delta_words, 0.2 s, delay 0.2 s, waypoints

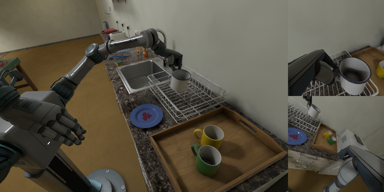R -256 279 228, 0 100 1, 100 0 -7, 93, tips 15 -10 122, 21 103 119, 4 105 123, -13 105 119, -28 101 98. L 140 334 614, 18 91 -38, -92 2 -39, 0, tips 13 -43 120, 18 -50 119, 7 -32 70, -8 -29 64, -16 -31 56. Camera 593, -7 61 79, 99 11 0

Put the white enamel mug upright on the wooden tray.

R near 1 L left 14 down 9 near 65 tipaway 0t509471483i505527485m500500500r500501499l500500501
